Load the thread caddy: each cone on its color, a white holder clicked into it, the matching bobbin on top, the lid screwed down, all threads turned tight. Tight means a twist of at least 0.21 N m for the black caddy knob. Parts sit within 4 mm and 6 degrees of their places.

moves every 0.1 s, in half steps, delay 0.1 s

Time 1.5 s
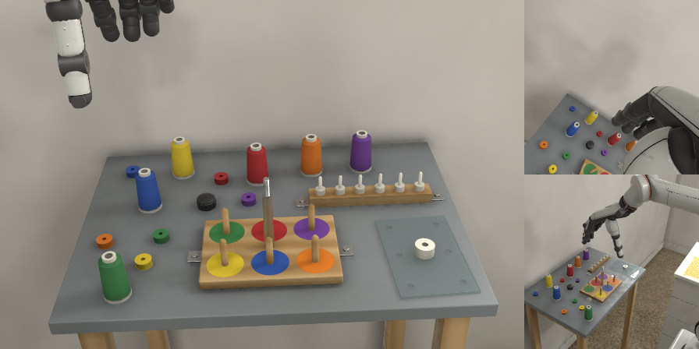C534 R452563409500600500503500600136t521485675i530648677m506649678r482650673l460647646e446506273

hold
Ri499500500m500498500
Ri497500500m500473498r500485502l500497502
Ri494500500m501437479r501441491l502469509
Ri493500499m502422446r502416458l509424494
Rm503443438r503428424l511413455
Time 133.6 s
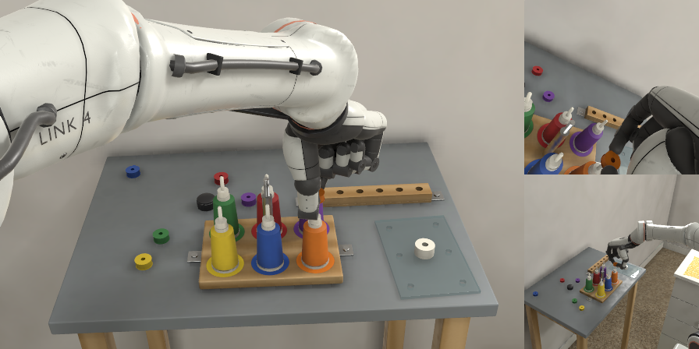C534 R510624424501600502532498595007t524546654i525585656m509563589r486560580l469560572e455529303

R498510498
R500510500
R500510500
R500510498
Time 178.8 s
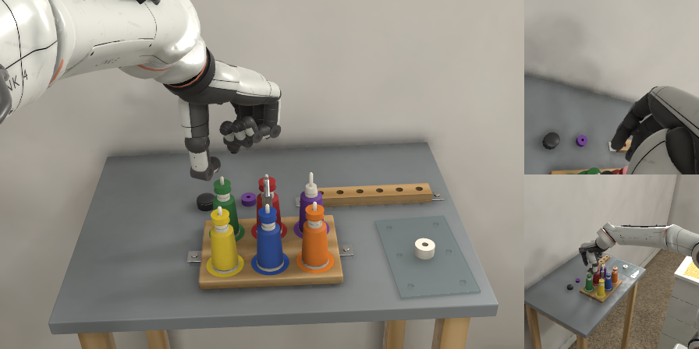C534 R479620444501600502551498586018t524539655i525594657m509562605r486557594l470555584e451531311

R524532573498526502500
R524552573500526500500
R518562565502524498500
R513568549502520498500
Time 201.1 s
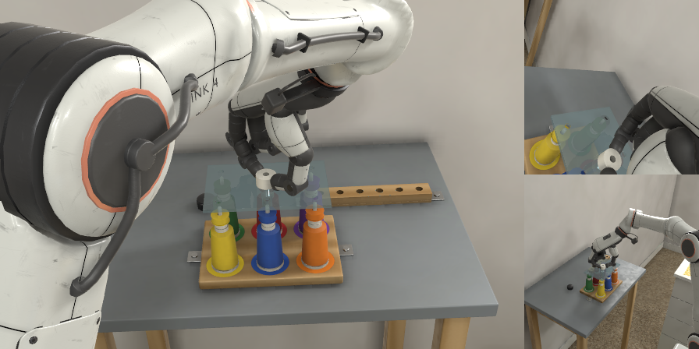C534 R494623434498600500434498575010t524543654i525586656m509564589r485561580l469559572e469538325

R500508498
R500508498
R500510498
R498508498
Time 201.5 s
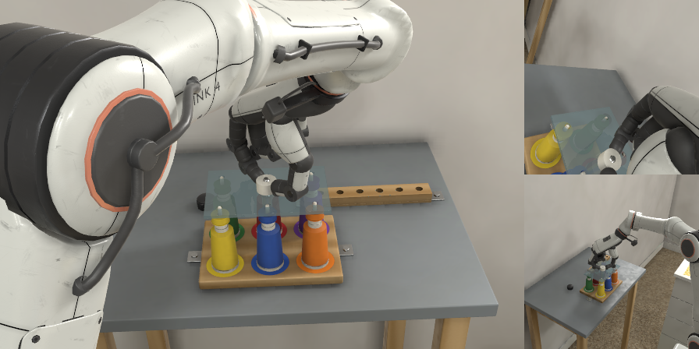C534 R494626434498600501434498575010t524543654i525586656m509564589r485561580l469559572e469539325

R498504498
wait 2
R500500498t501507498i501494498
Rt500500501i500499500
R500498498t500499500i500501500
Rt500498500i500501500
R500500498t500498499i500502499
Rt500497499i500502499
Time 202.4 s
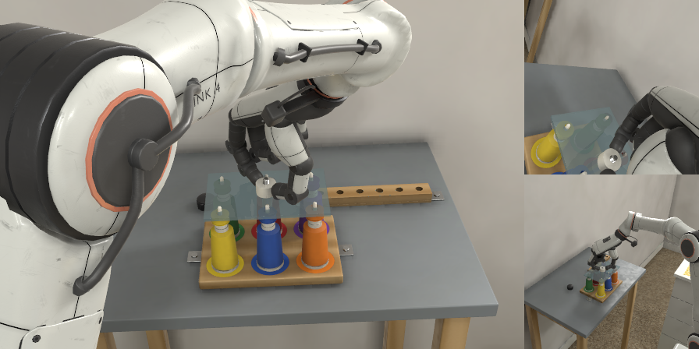C534 R494626434498600501434498575013t524541655i525587657m509564589r485561580l469559572e469539325

Rt500493500i499509500m500499506r500497504l501498503
Rt500496500m500499508r501496505l501496505
Rt500498501m500499508r500498508l501497507
Ri500501500m499500509r500499505
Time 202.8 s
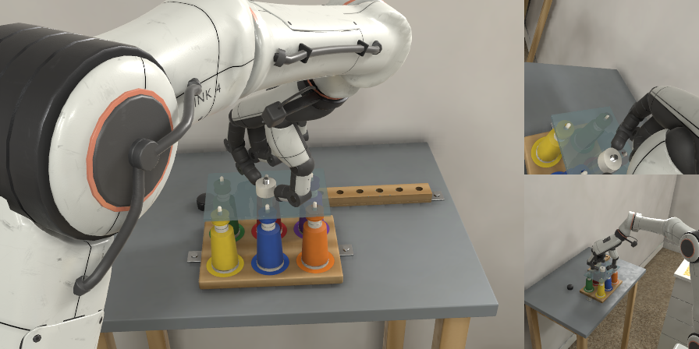C534 R494627434498600501434498575022t524536654i524595656m509563594r486558583l469557575e469539325

Rm499499508l501500503
Rt500501500m500499507r500500503l501500502
R500490498r500500503l501500502
R500476498r500500503l500500503
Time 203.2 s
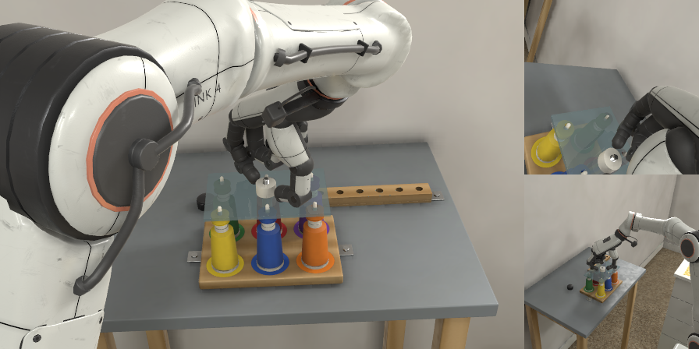C534 R494627434498600501434498575021t524536655i524596656m509562604r486557588l470556580e469539325

R500464498r500500503
R498458498r500500503l500500503
R498462498l501500502
R498472498
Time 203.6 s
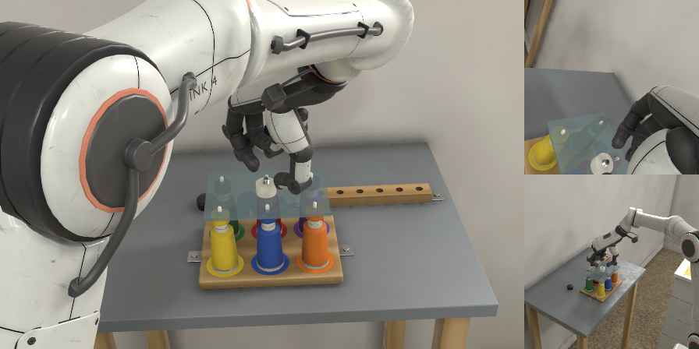C534 R494620434498600501434498575020t524537655i524596656m509561605r486557592l469555583e469538324

R500484498
hold
hold
hold
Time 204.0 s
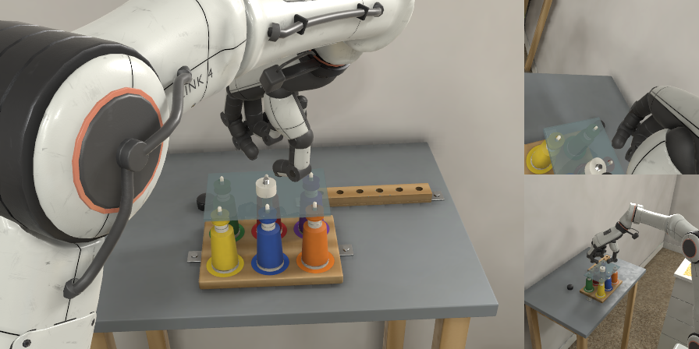C534 R494616434498600501434498575020t524537655i524596656m509561605r486557594l470555585e468538324

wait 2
Rt500496505i498506507
Rt500483517i497522519
Rt501464522i497540520
Rt499458515i499539512
Rt498465504i501529501
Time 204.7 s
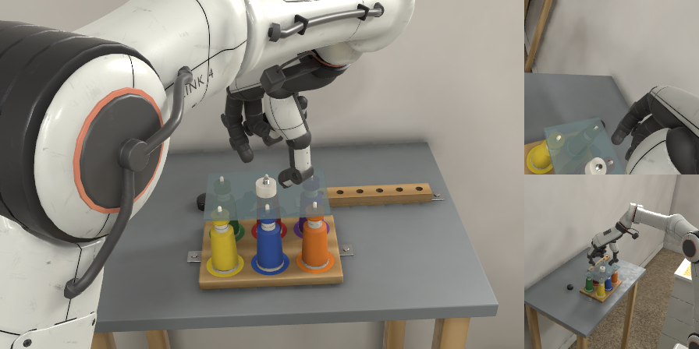C534 R494617434498600501434498575049t524520671i521620675m509561605r486557594l470555585e468538324

hold
Rt498492499
hold
Rt500499500
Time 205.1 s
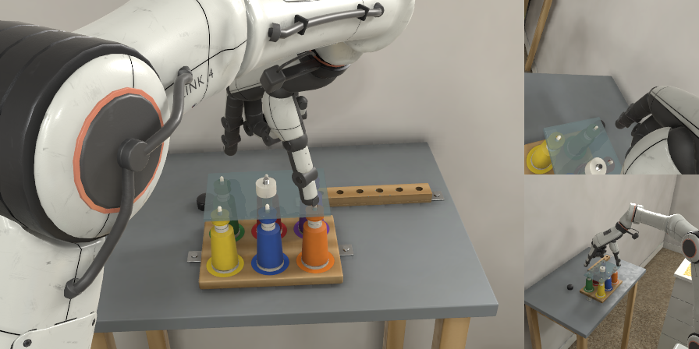C534 R494617434498600501434498575098t522486675i522648676m509561605r486557594l470555585e468538324

Rt500499500
R500496498t500510502i500490502
R498490498t500516502i500484502
R498484500500498500500t500512501i500484501
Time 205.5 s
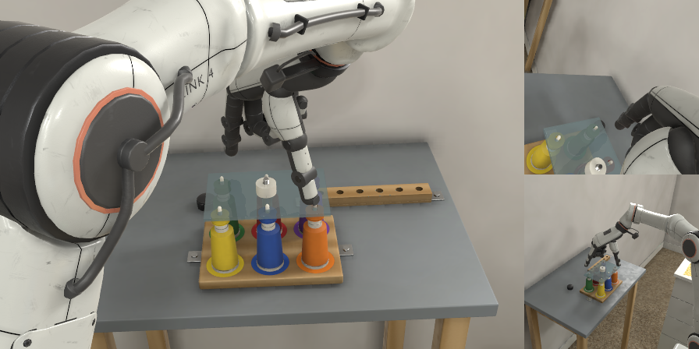C534 R494616434498600501434498575091t521490677i522642678m509561605r486557594l470555585e468538324

R494478504t500510500i500489500
R489476509500498500500t500509500i500489500
R483478515500496500500t500511500i500488500
R481482523500496500500t500510500i500489500
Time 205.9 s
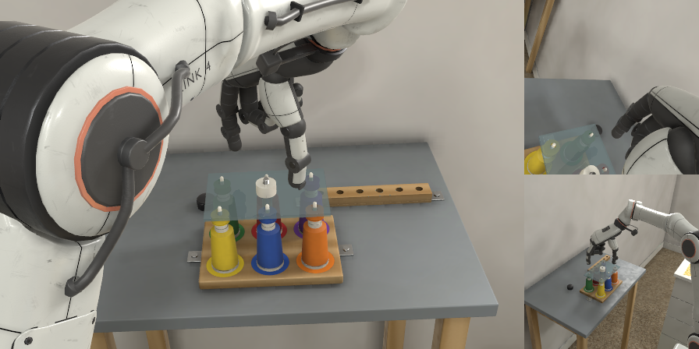C534 R492612435498600500433498574067t522504677i522625678m509561605r486557594l470555585e468538324

R474486527500496500500t500509500i500489500
R470490530500494500500t500509500i500488500
R470498532502494500500t500509500i500488500
R468502534502494500500t500509500i500488500
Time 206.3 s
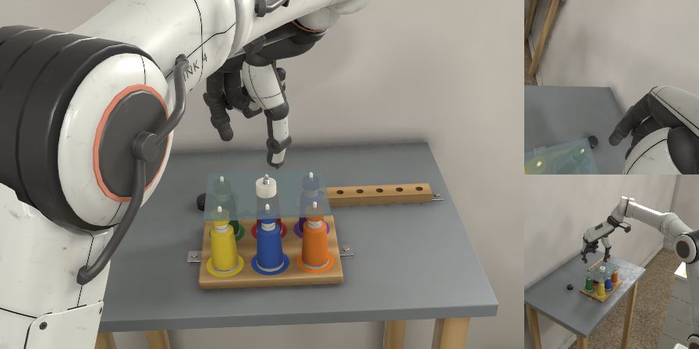C534 R487610442498600500430499571048t522516677i522610678m509561605r486557594l470555585e468540329

R468506534502494500500t500509500i500489500
R468508532500494500500t500510500i500495500
R470512530500492500500t500511500i500496500
R472514530502492500500t500501499i500497499
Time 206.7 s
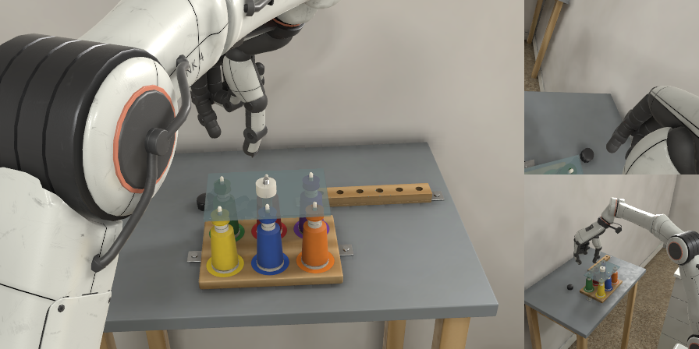C534 R480612450498600499427499568031t522527677i522599678m509561605r486557594l470555585e468544335

R472516532502494500500t500506498i500490498m500500498r500500498l500500498
R472518530502494498500t500504500i499500500m499500500r500499500l501500500
R472522528502494498500t500507499i500496499m500500499r500500499l500500499
R474524527502494500500t501513498i502490498m500501497r500501497l500501497
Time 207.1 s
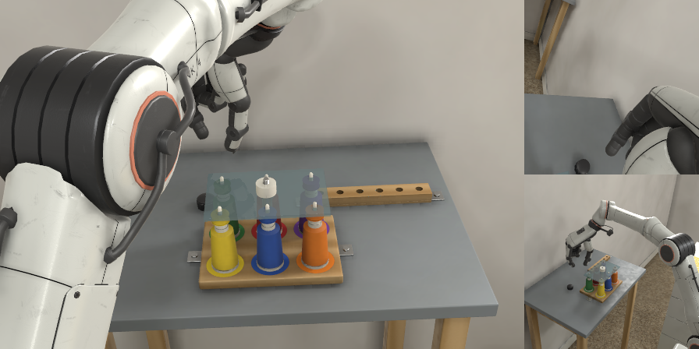C534 R474616457499600500423500564022t522534676i522595678m509561604r486557593l470555584e468548342

R477528525502494500500t500501500i500503500m500500501r500500501l500500501
R479530523502494500500
R483534519t499494502i498509502m500500503l500500502
R487536513500496500500l500500501
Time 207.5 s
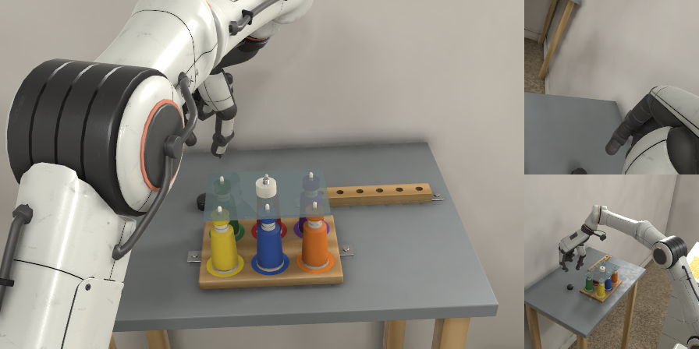C534 R469623462499600500420499560020t522537676i522596677m509561605r486557594l470555585e467553347

R492538506
R496538502
R500536500
R500532498502500500500
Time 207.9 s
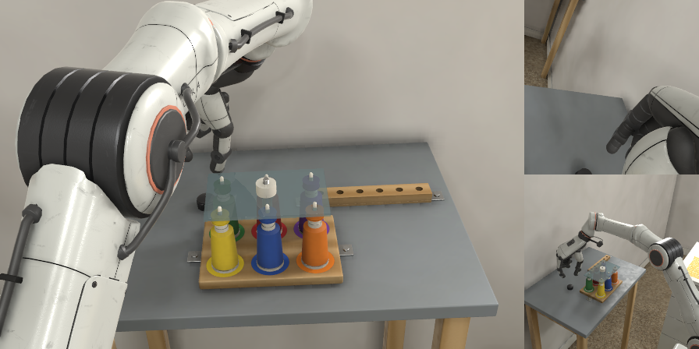C534 R467631464499600500419500559023t521535677i521598678m509562605r486557594l469555585e467556350

R500532498
R500526498
R500522498
R500518498
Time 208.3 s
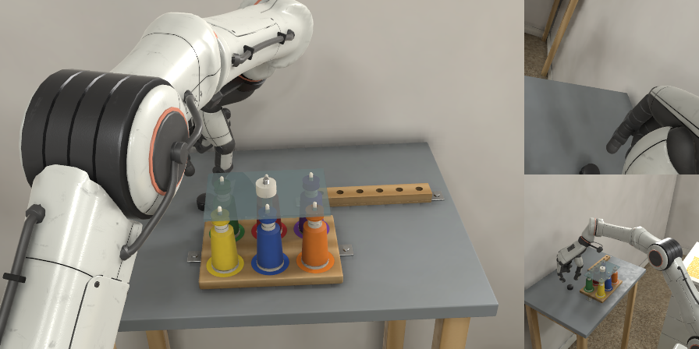C534 R467638464499600500419499559023t521535677i521598678m509562605r486557594l469555585e467556351

R500514498
R500510498
R500508498
hold
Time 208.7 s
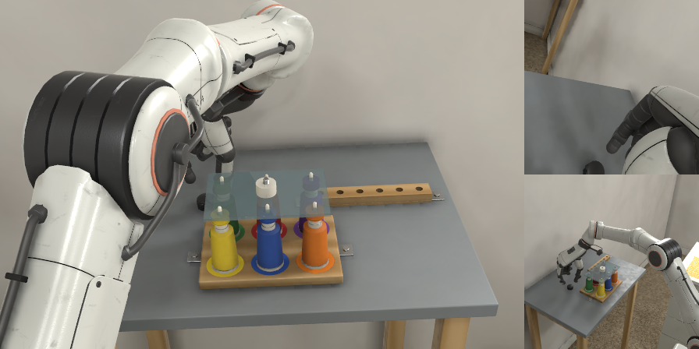C534 R467641464499600500419499559023t521535677i521598678m509562605r486557594l469555585e468557352

R500502498
R500498498
hold
hold
R500516498
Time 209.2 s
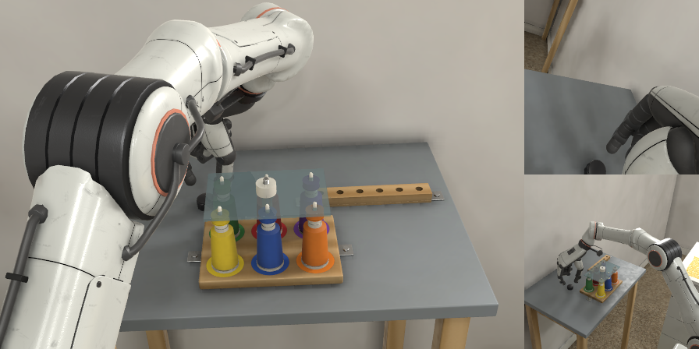C534 R467642464499600500419499559023t521535677i521598678m509562605r486557594l469555585e468557352

R502532498
R502536498
R500524498
R500512498
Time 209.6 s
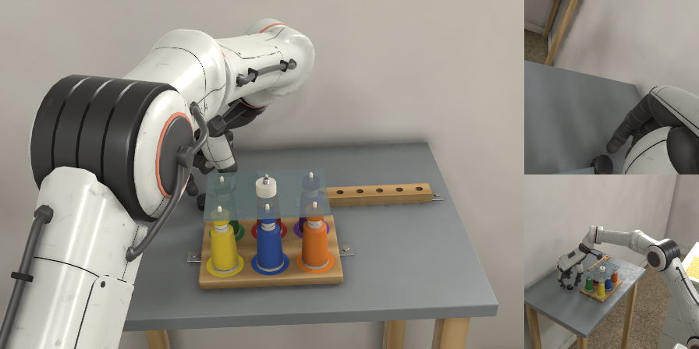C534 R467648464499600500419499559023t521535677i521598678m509562605r486557594l469555585e468558353

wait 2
Rt500505500i500496500
Rt500507500i500494500
hold
R498502498t500506500i500494500
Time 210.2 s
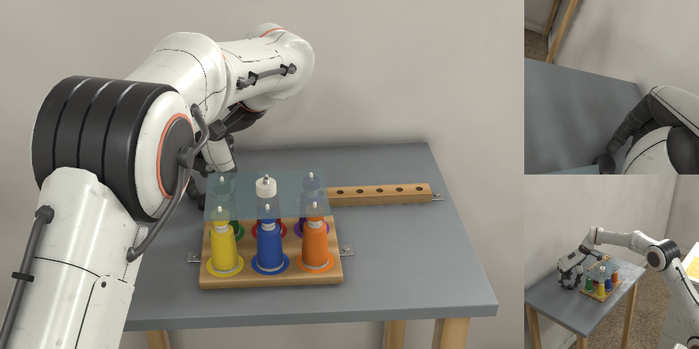C534 R468649464499600500419499559018t521539677i521595678m509562605r486557594l469555585e468558353

Rt500505500i500494500
Rt500505500i501493500
R500502498t500503499i500496499l501500499
Rt501507498i501493498m500500497r500501497l501500497
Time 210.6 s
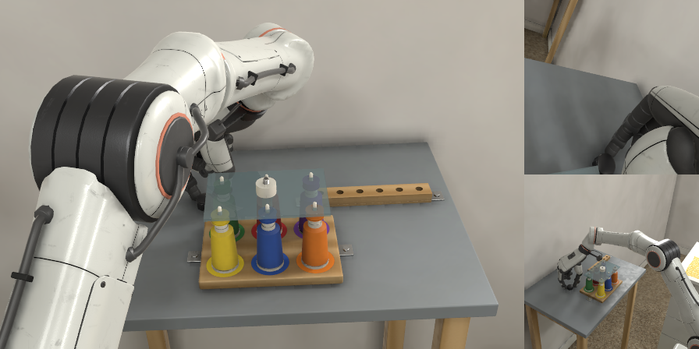C534 R467649464499600500419499559013t521542678i521591679m509562605r486557594l469555585e468558353

Rt501511496i501490496m500499495r500500496l501501496
Rr500500496
Rt501512497i502489497m500500495r500500496l501501496
Rm500500495r500500496
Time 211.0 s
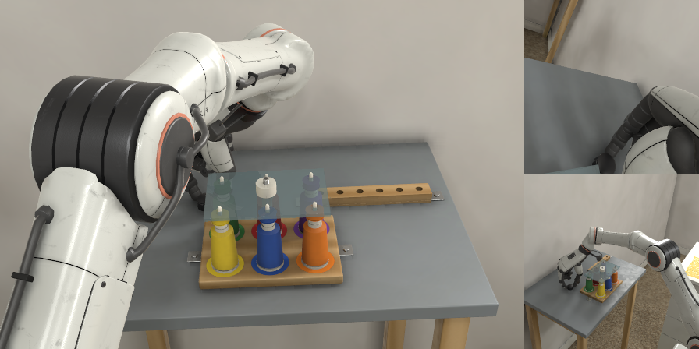C534 R467649464499600500419499559011t521543677i522589678m509561601r486557590l470556581e468558353

R500496500r500500496l501501497
R500480498m500500496r500501496l500501497
R500454498m500500496r500501496l500501497
R502424494500502500500
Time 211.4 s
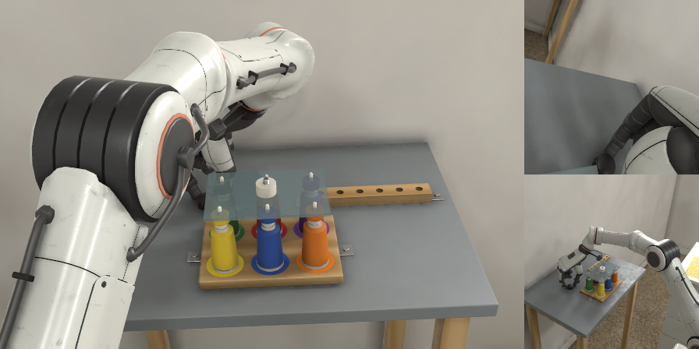C534 R467648464499600500419499559011t521543677i522590678m510561596r486557586l470557577e468558353

R507404488500504500500m500500496r499501496l500501497
R517400477500508500500
R528404464500510500500m500501497r499501497l500501498
R537416452500512500500m500502498r500502498l500501498
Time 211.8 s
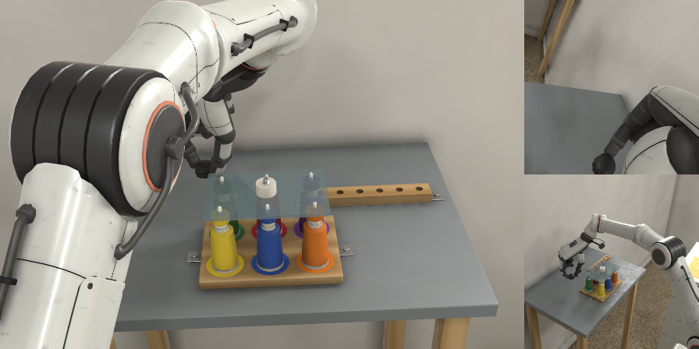C534 R469629462499600501422499562011t521543677i522590678m510562591r486558581l469559574e467552347

R545422442498514500500
R552434433498516502500
R556444427498514502500
R558462425498512500500
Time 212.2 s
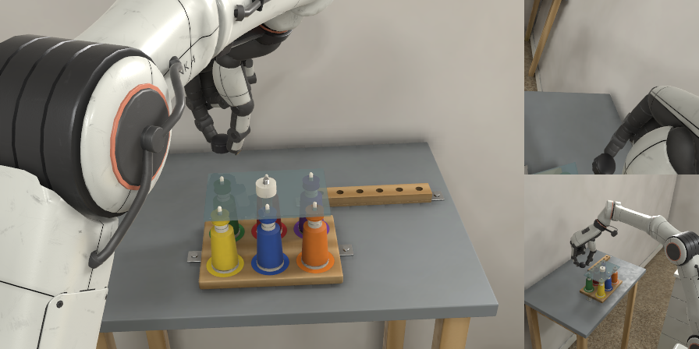C534 R479613450499600501429498570012t521543677i522590678m510564589r486560579l469560572e467543334

R560478427498512498500
R547504441498508500500
R532524458496506500500
R517532477t503512497i501489497r499501500
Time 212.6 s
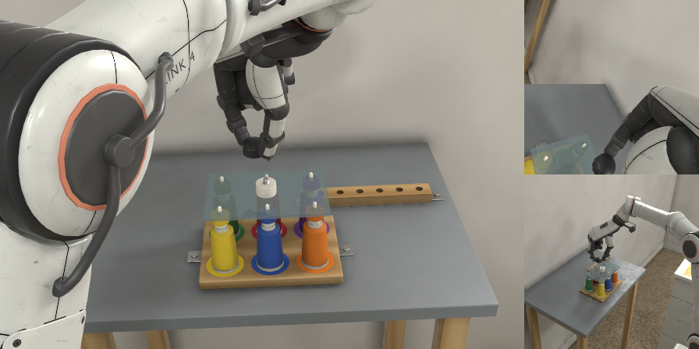C534 R491608435499600502435498576012t521543677i522590678m510564589r486560579l469560572e467537323

R507526490
R500514496
hold
hold
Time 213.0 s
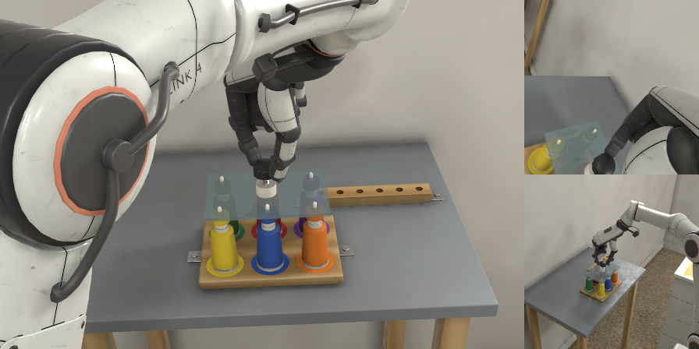C534 R493613432499600500436499577012t522543677i522590678m510564589r485561579l469560572e467537322

hold
R500500500
R502500500
R502502498
R500506498
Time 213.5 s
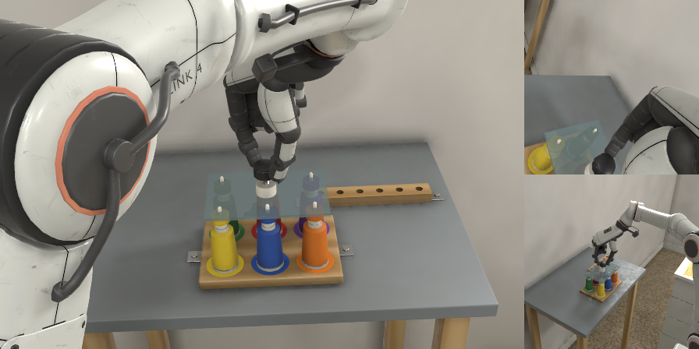C534 R493614433499600500436500577012t522543677i522590678m510564589r485561580l469560572e467537322

R500510498
R500510498
R500508498
hold
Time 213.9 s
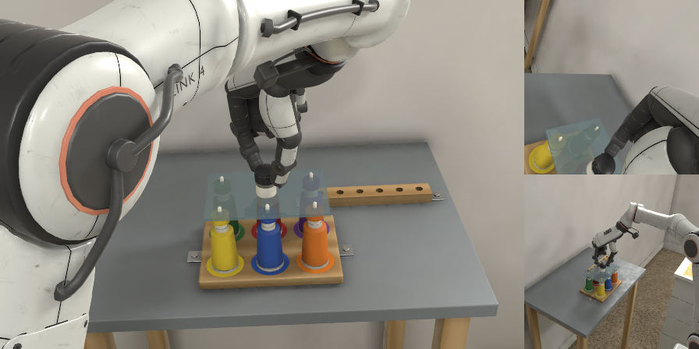C534 R493616433499600500436500577012t522543677i522590678m510564589r485561580l469560572e467537322

R500498498
hold
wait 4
R500500496502510500500
R500500496502518500500
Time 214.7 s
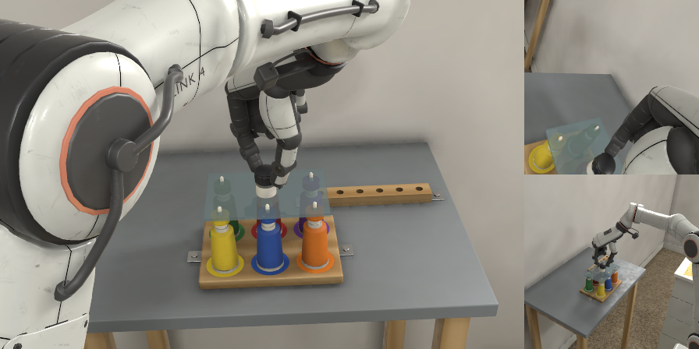C534 R493616433499600500436499577012t522543677i522590678m510564589r485561580l469560572e467537322

R498500496500526500500
R498500498500530500500
R500500498500532500500
R500500498500532500500
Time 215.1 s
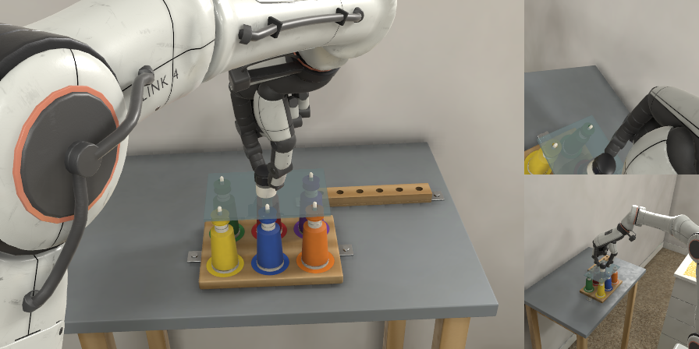C534 R493616432499600500453499588012t521544676i522590678m510564589r485561580l469560572e464534318

R498500496500532498500
R498500496502530498500
R498496498502522498500
R498494498500514500500
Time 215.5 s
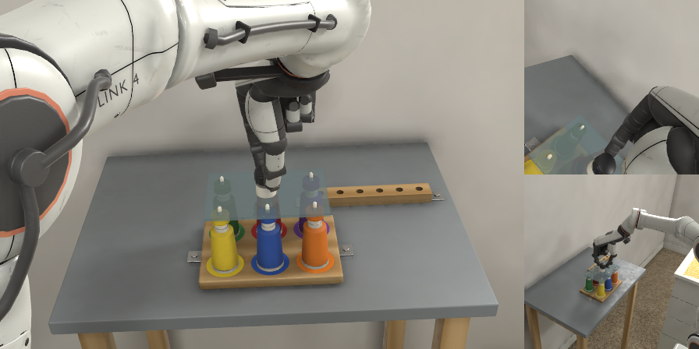C534 R493616432499600500475499597011t521544676i522590678m510564589r485561580l469560572e460532312

R498494498
R500492498
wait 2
Rt501507498i501493498m500500501r500500501l500500501
Rt500499500i500501500m500500502r500499502l500499502
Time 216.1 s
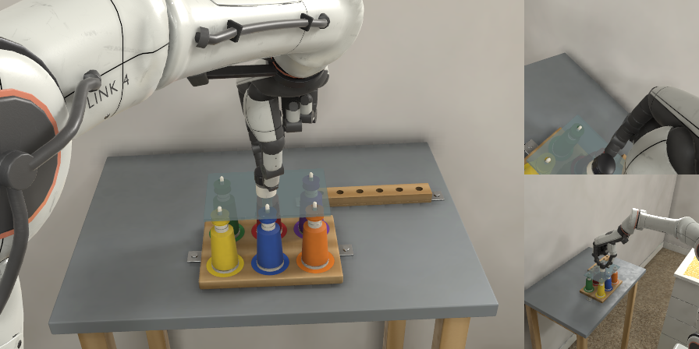C534 R493616432499600500478500598012t521544676i522590678m510564589r485561580l469560572e459532311

Rt499495500i500505500m500499504r500499503l501499503
Rt495496500i505504500m500499504r500499503
Rt487500500i512500500m500500504r500500503l501500502
Rt482506500i517494500m500500503r500500503l501500502
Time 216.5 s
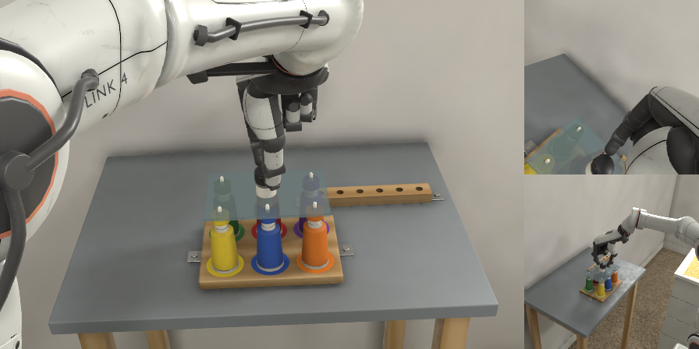C534 R493615432499600500478500598017t518539676i525594678m510563593r486559583l469559575e459531311

Rt483510500i515491500
Rt492510500i508491500m500500502r500499502l500499502
Rt501510500i500491499
Rt507510499i495490498m500500502r500500502
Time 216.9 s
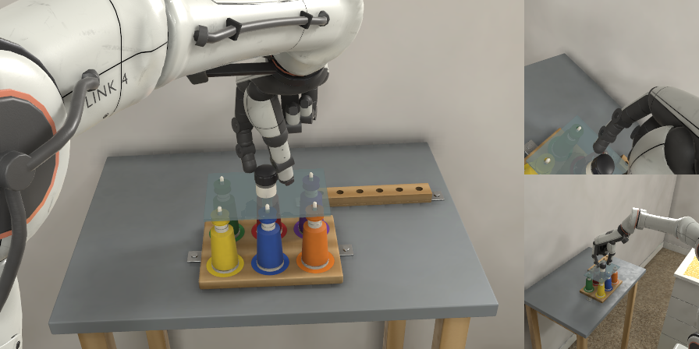C534 R493615432499600500478500598003t500549677i542585678m510563596r486559586l469558577e459532311

Rt509506500r500500501l501500501
Ri495494498r500500501
Rt508503500i495494498
Rt510503499i494495498m500500501
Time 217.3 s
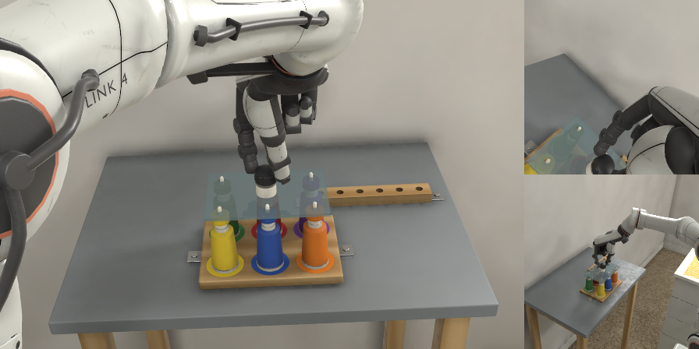C534 R493615432499600500478500598000t504552677i539583679m510563598r486559587l469558578e459532311

Rt512502498i493496497r500500501
Rt513503498i491495497
Rt513504498i491494497
Rt513506498i492493497
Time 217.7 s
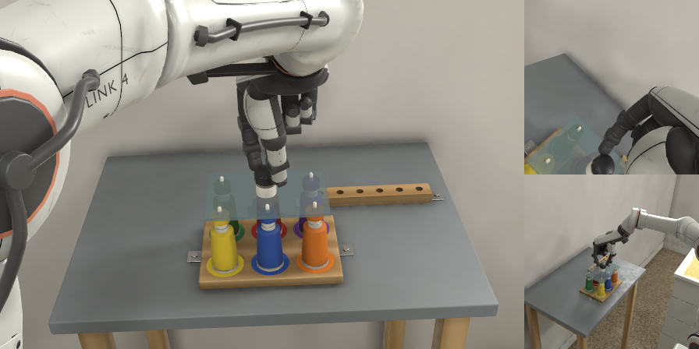C534 R493615432499600500478500598008t511546676i531589679m510563599r486559588l469558579e459532311

Rt511508498i494492498
Rt506499500i496499500
Rt503497500i498502500l500500501
Rt501495500i499503500
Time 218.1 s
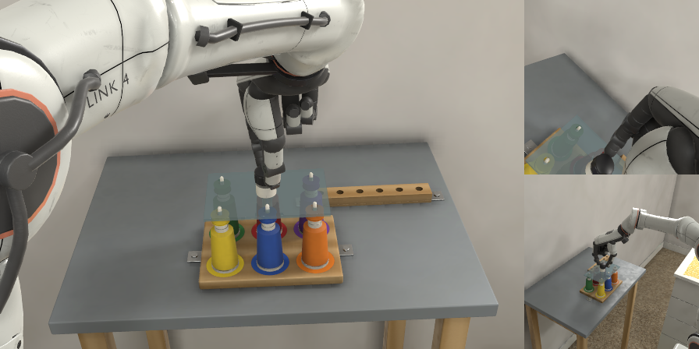C534 R494615432499600500478500598012t520543677i522592679m510563599r486559588l469558579e459532311

Rt498496500i502503499
Rt491499500i509500500
Rt484505500i516496500
Rt482509500i517491500
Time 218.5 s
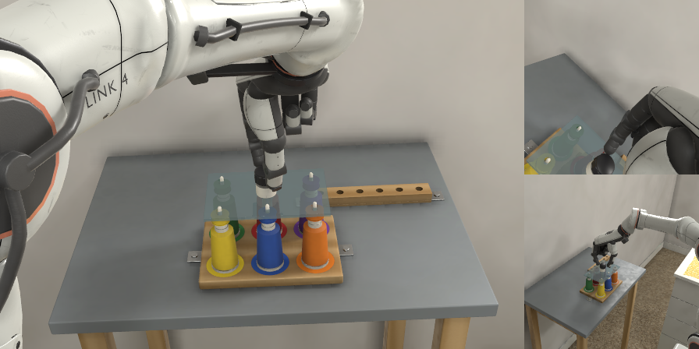C534 R493615432499600500478500598017t515539677i528594678m510563599r486559588l469558579e459532311

Rt488510500i511491500
Rt497510500i502491499
Rt505510499i496491498
Rt508510499i494490498
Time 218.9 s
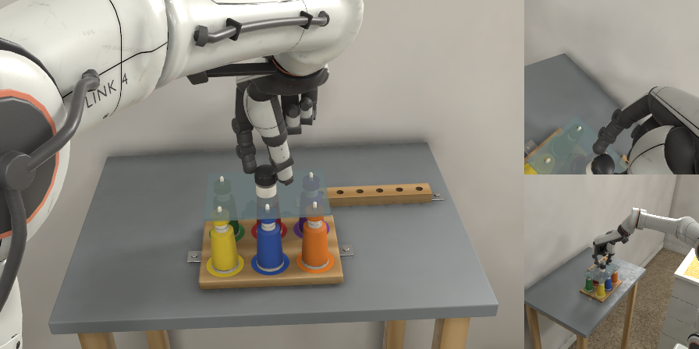C534 R493615432499600500478500598001t501551677i541584678m510563599r486559588l469558579e459532311

Rt508504499i496493498
Rt508503500i496494498
Rt509502499i494495497
Rt510502499i493496497
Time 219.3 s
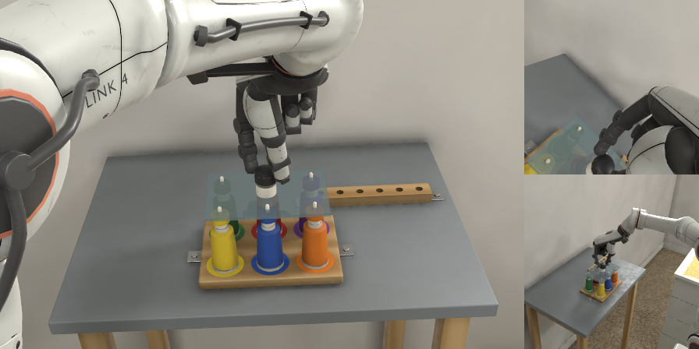C534 R493615432499600500478500598001t505551677i538584679m510563599r486559588l469558579e459532311

Rt512503498i492495497
Rt512504499i492495498
Rt512505498i492494498
Rt511506498i493493498
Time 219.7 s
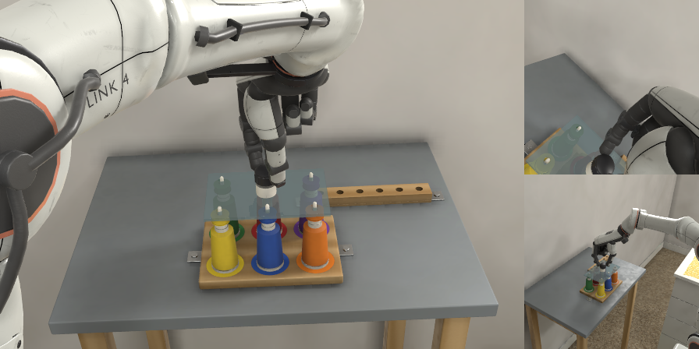C534 R493615432499600500478500598008t513546677i529589678m510563599r486559588l469558579e459532311

Rt510507498i495492498
Rt504498500i496501500
Rt502495500i499504500
R498498498t500495500
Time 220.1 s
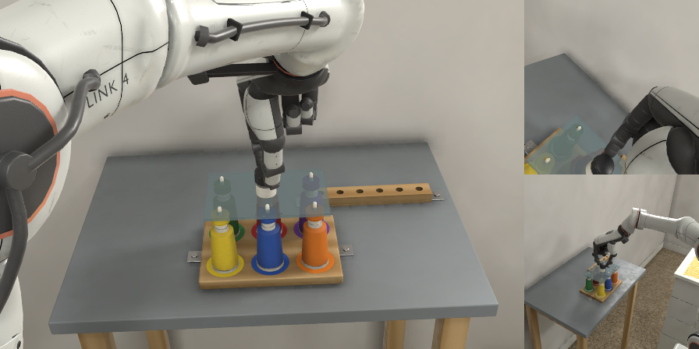C534 R494615432499600500478500598012t520543677i522591679m510563599r486559588l469558579e459532311

Rt494497500i506502500
Rt486502500i513498500
Rt482507500i518493500
Rt485510500i515491500
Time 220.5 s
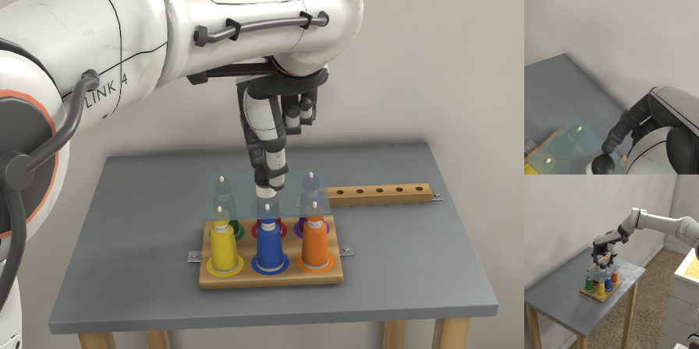C534 R493615432499600500478500598016t511541677i531593679m510563599r486559588l469558579e459531311

Rt494510500i506491499
Rt502510499i498491498
Rt507510499i494490498
Rt508506500i495493499
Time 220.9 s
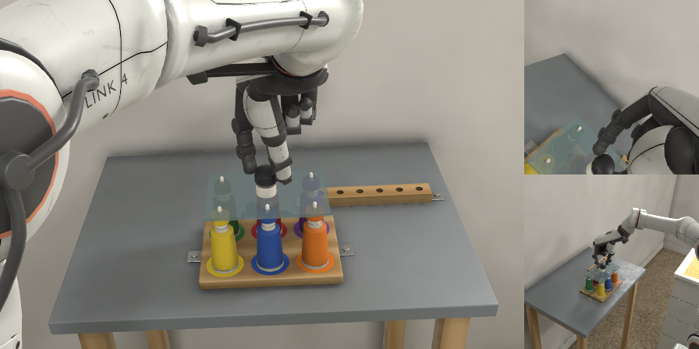C534 R493615432499600500478500598000t503552676i540583678m510563599r486559588l469558579e459531311

Rt507504500i495494498
Rt509503500i495495498
Rt510503499i494496497
Rt512502498i493496497
